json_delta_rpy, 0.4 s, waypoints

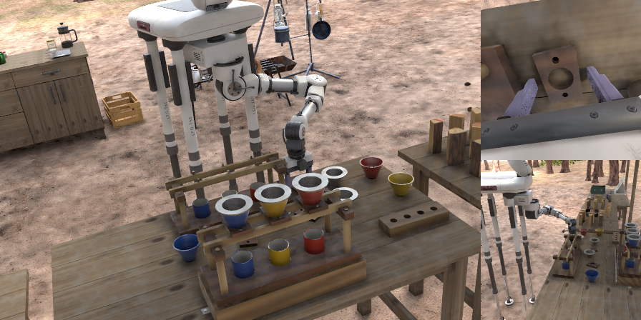R 583 52 20, 1 0 -100, 11 99 0, 80. Base. Camera 1988 -958 1010, -79 43 -45, 53 84 -12

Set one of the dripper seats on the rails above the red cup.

{"arm": {"position": {"x": -0.1, "y": 0.0, "z": -4.6}, "grip": 0.43}, "base": {"forward": 0.1, "left": -0.2, "turn_left": 0.0}}
